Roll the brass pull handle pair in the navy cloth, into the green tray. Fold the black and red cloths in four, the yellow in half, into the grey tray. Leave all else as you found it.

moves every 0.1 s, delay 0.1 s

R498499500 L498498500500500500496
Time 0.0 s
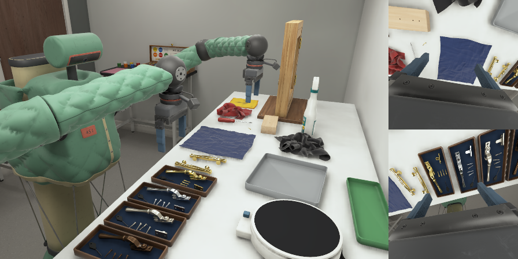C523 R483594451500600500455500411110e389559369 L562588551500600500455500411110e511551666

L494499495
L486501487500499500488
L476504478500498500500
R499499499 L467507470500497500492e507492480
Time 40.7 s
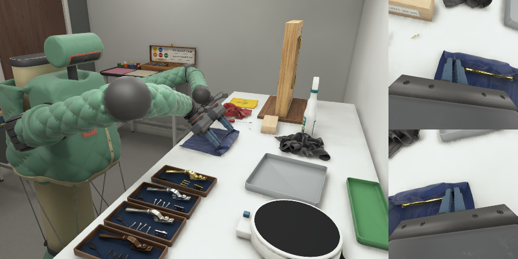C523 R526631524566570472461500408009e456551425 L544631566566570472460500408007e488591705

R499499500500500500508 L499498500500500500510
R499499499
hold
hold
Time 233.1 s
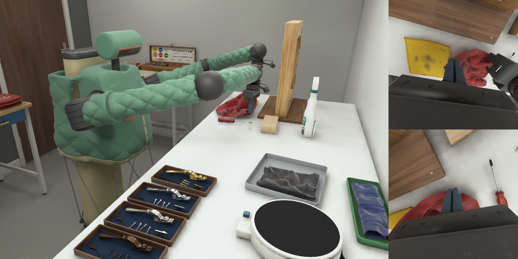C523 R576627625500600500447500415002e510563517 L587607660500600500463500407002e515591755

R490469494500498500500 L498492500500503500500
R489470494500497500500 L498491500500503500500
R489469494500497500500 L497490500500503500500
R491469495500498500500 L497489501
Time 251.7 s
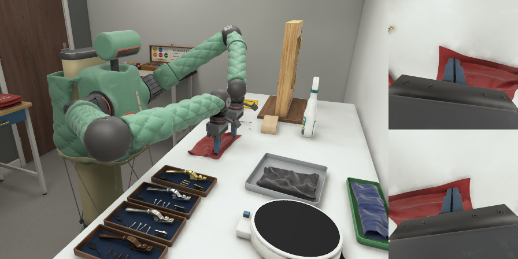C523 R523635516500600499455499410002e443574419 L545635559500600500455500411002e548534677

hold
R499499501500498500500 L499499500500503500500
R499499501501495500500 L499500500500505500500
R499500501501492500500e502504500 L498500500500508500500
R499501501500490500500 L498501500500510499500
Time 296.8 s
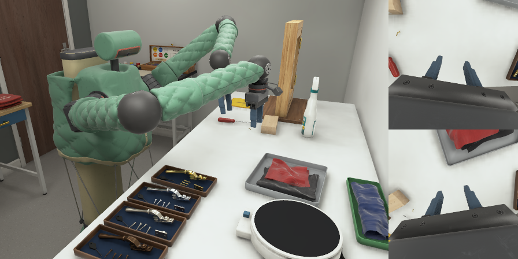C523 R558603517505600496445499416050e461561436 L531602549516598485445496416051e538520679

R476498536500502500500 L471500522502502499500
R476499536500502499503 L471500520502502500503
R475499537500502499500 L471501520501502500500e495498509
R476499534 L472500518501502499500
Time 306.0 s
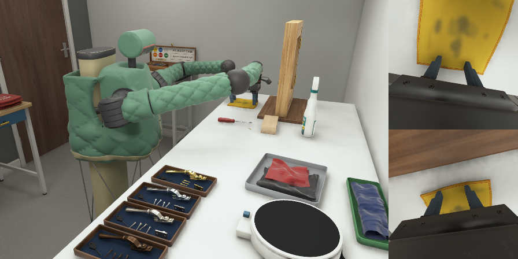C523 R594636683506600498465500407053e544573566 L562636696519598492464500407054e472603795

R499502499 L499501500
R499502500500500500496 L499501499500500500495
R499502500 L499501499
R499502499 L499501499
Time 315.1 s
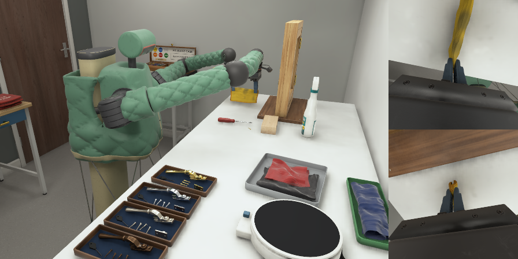C523 R593617681507600497464500407004e542563565 L561617694519598493464500407005e477596793

R496485492 L496485491
R496485491 L495485491
R496488492 L496488493
R496491494 L497491494
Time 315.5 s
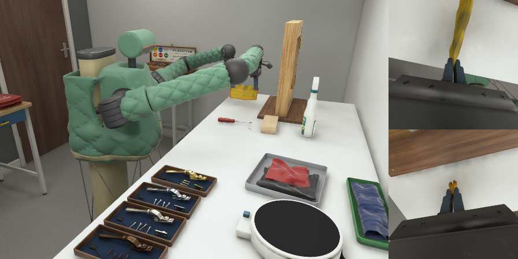C523 R592611678507600497464500407004e542560562 L560611691519598493464500407005e480592792

R497495496
L498497498
hold
hold
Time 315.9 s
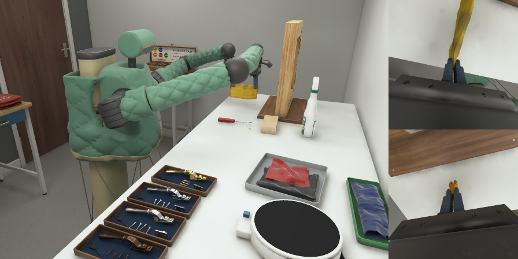C523 R592610678507600497464499407004e541559561 L560610690519598493464500407005e481592792

hold
hold
hold
hold
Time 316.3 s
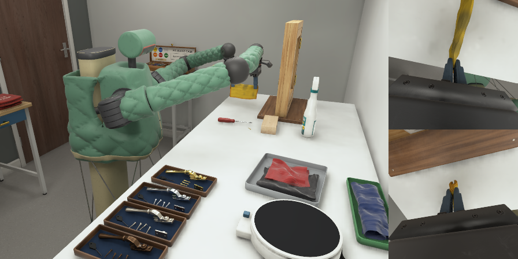C523 R592610678507600497464499407004e541559561 L560610690519598493464500407005e481592792

hold
hold
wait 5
R496497493 L496497493
R492495484 L492495485
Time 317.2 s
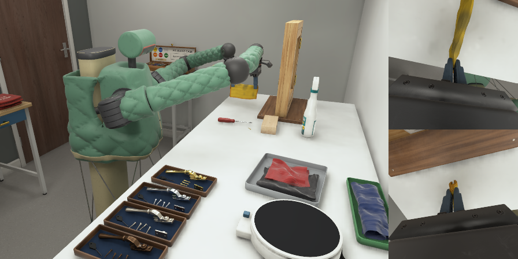C523 R591611677507600497464499407004e541559560 L560610689519598493464500407005e481591792

R489493473501500501500 L489493474e512482494
R487493467501501501500 L486493467
R486493463 L486492464
R485492464 L486493464499501500500
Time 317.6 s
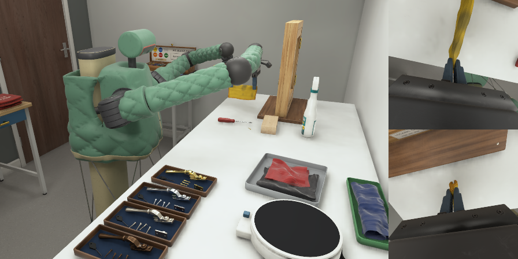C523 R587608664507600498463500407004e542557546 L555608677519598493464501407005e488582788

R486493465 L487493466
R487493465 L487494466
R487494464500501501500e496498469 L487494465500501500500e521473484
R487494463 L488495464e522472482
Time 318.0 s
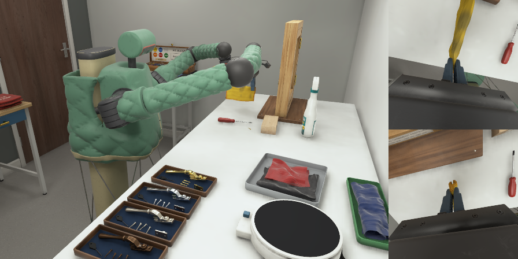C523 R582606650506600498462500407004e540555530 L550606663519598493463500407005e496571782

R488495463 L488494464e522472480
R488495464500501500500 L488495464e523474479
R489496464 L489496464499501500500e523476478
R489496464 L489497464e523475476
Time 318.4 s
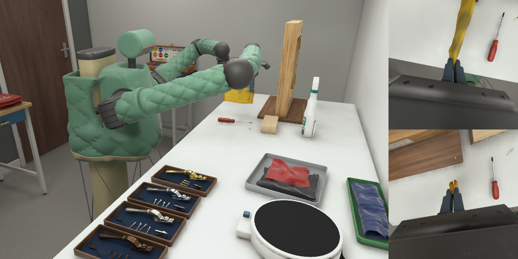C523 R577605635506600498461500408004e537554515 L546605648519598492462500408005e506559773

R490496463 L490497464
R490496462 L490496463500501500500
R491496462500501500500 L491496463
R492497462 L492496462e524475467
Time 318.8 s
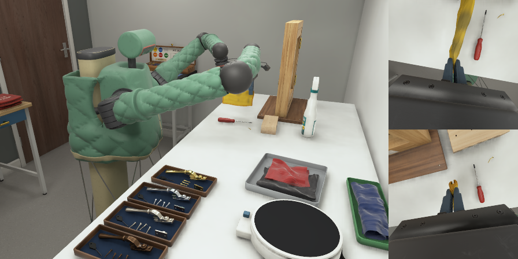C523 R574604620506600498461501408004e533554500 L543604633519598492461500408005e515547761

R492497461 L492497462e523475465
R493497461 L493497462e522478464
R493497461500501500500 L493497462500501500500e523481463
R494497462 L494497462e522482462
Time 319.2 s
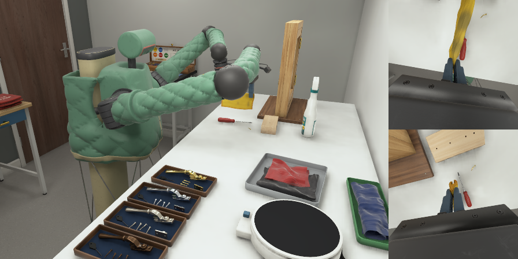C523 R571603602506600498460501408004e526555486 L540603615519598492460500408005e524536746

R495497462 L495497463e521483462
R495498462 L495497462e520485461
R495497461500501500500 L496497462500501500500e520487460
R495498462 L496498463e518489461
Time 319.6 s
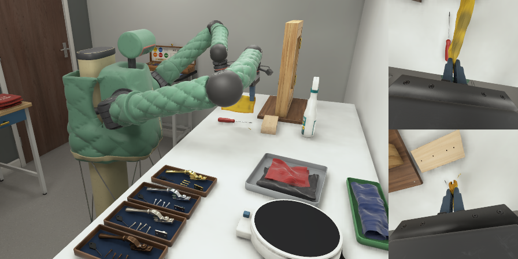C523 R570603588506600498460501408004e519557473 L539603602519598492460501408005e531528730

R497497462499501500500 L496498463499501500500e517489460
R497499463 L497499464
R498498463499501500500 L499499464499501500500
R499499463e482508476 L500499463
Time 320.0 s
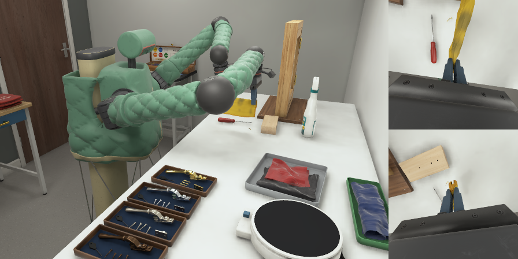C523 R569603570506600497459500409004e511559461 L538603585518598491459500409005e537523714

R501499463500501501500e482507477 L501498463499501500500
R502498463499501501500 L501498464
R503498463 L503498464499501500500e512499463
R504498462498501500500 L504499463498501500500e512500462
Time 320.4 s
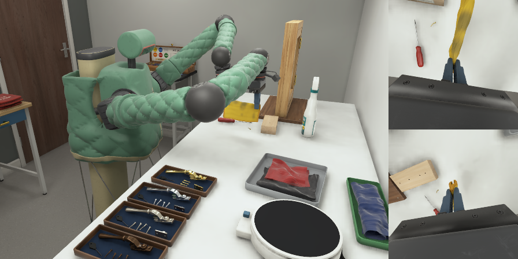C523 R571603556505600497458499409004e503561451 L540602571518598491458499409005e541520698

R505499463498501500500 L505499463498501500500e512503465
R506498464498501501500 L506499464498502501500e513505466
R506499463498501501500 L506499465498502501500
R507498464497501501500 L507498465497501501500
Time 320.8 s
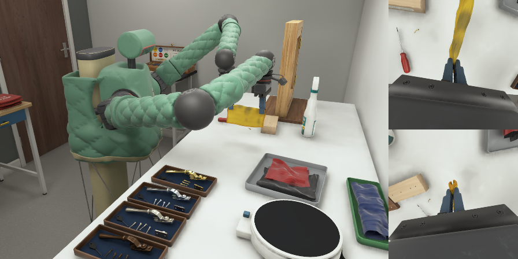C523 R573603541504600495457497410004e496564444 L542602555517598488456497410005e545520684

R506499463497501501500 L507499464
R507498463497501501500 L507499463497501501500e510509466
R507498462497501501500 L507498463
R506498463497501501500e489504491 L507498463497502501500
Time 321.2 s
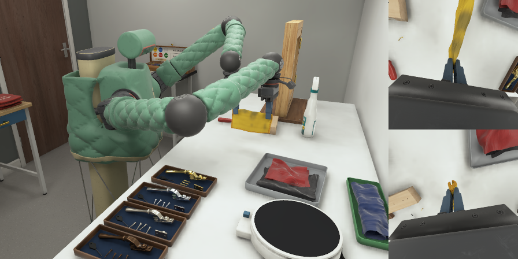C523 R577603525502600491456493411004e490566439 L546603540515598485456493411005e548522671

R506498464497501501500e489504491 L506499464497502501500
R506498464497501501500e491506492 L506499464497501501500
R506498463497501501500e491506492 L505498464497501501500
R505498463497501501500e491504493 L505499464497501501500
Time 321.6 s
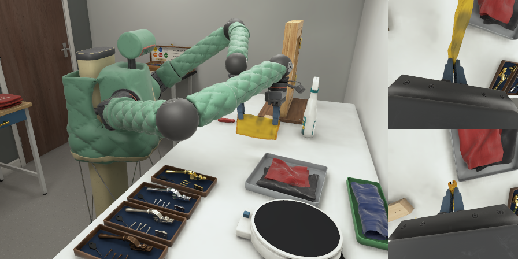C523 R579603509501599488455489411004e485567435 L549603524513597482454490412005e550525658

R505498463497501501500 L506499464496502501500
R505499463496501501500 L505499464496502501500
R506500463496501501500 L506500464496501501500e506517467
R506500463496501502500e495503496 L506500463496501501500e505516466
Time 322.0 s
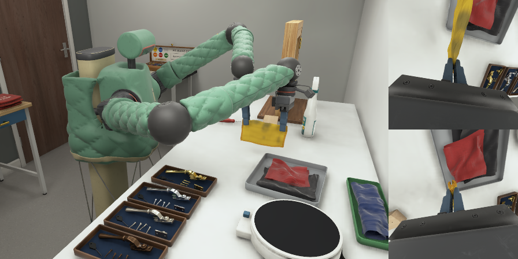C523 R582603493499599483454485413004e480568431 L552603508511597477453485413005e552529646

R505500462496501502500e494493499 L505500463496502502500e505519467
R505500463495501502500e495489500 L505501464495502502500e505521468
R505501464495501502500e497496500 L505501464495501502500
R505501464495501502500e501501500 L505501465495502502500
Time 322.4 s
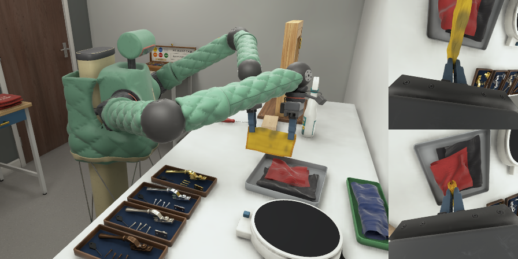C523 R585604475495597477453478414004e476565430 L555604490507596471451478415005e553535634

R505501463494501503500e501499501 L505502464494502502500
R504502464494501503500e501491503 L505502464493502503500
R504503465493501503500e503492504 L504504465493502503500
R504504465492501503500e506498504 L504505466493502503500
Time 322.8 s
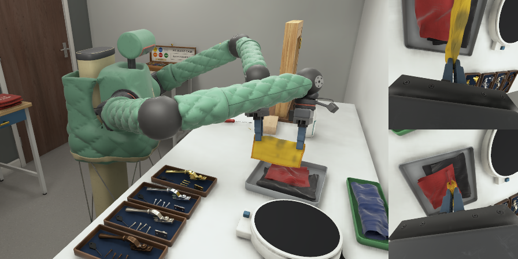C523 R587606461491595471453470417004e474562430 L557606477503593464450470419005e554542623

R504510465491501504500e508499505 L503510466491502504500
R503513468490501505500e511492509 L503513467490502505500
R502512474491501505500e511492509 L503512474491502505500
R501508482493500504500 L501509482493502504500
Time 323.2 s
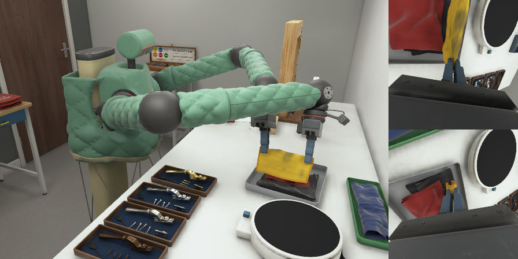C523 R589611447484590460454457422004e476558432 L559611463496589454450458424005e556554616

R500503490495500502500 L499504491495501502500
hold
hold
hold
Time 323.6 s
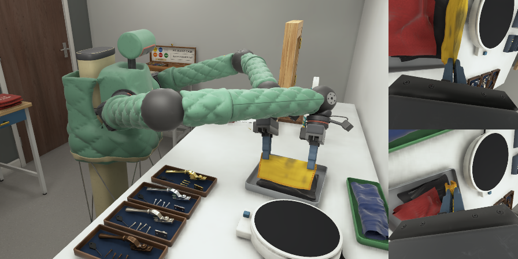C523 R589612444483588456455453424004e476558433 L559613461494586450450454426005e557557615

R499499501
L500499501
R500499502500500500500 L500499502
R500499503 L500499503
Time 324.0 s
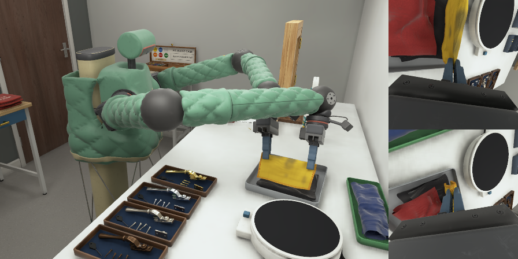C523 R589613444483588456455453424004e477558433 L559613461494587450450454426005e557558615

hold
R500498502
hold
R499498501
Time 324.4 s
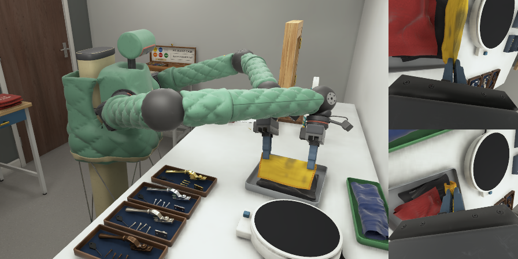C523 R589613445483588456455453424004e477558433 L559613461494587450450454426005e558558615

hold
hold
hold
hold
R499501501 L499500501499501500500
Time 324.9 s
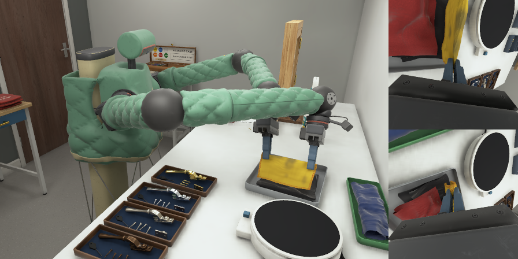C523 R589613445483588456455453424004e477558433 L559613461494587450450454426005e558558615

R498504500498500501500 L498504500498501500500
R498507500497500501500 L498507500497501501500
R499507501497500501500 L498507501497501501500
R500506503497500502500 L500506504496502502500
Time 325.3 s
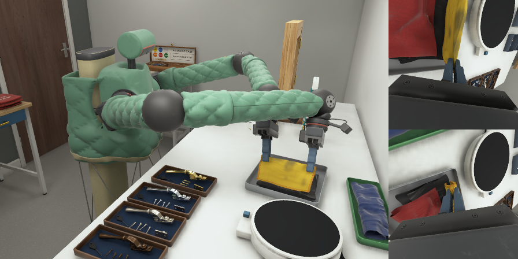C523 R589616444482587454456451425004e478559433 L559616461493585448450452428005e559561616

R501504507496500502500 L501505506496501502500
R504502510496500502500 L504503510496501502500
R505501512496500502500 L504501512496501502500
R505502512496501502500 L504503513496501502500
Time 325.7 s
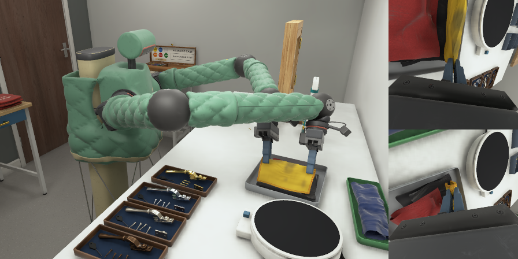C523 R591618448479584449457446428004e482559436 L560618464490582443450447432005e563565622

R504503511496501502500 L504503511496501502500
R503503509496500502500 L503503509496501502500e507518507
R503503509496500502500 L503504509496501503500e507518507
R503504510496500502500 L504504510496501502500e507519508
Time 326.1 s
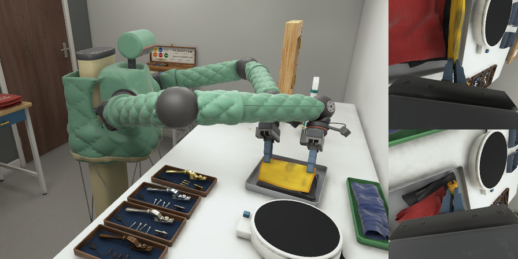C523 R592620451476580445458441431004e487559439 L562620468486578439451441436005e565569628

R504504510496500502500 L504504510496501502500e507521508
R504505510496500502500 L503504510497501502500e507522507
R503504509496500502500 L503504509497501502500
R503505509497501501500 L503506509497501502500
